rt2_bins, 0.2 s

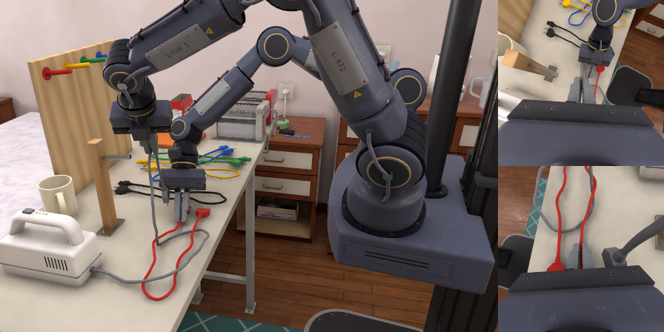R 523 154 16, -20 60 -78, 95 32 0, 5. L 544 214 227, 19 -46 -86, -92 -40 1, 5. Base. Camera 81 874 551, 31 -85 -43, -94 -34 0

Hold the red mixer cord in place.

0 128 128 128 128 128 128 254 141 122 131 126 129 118 255 128 128 128
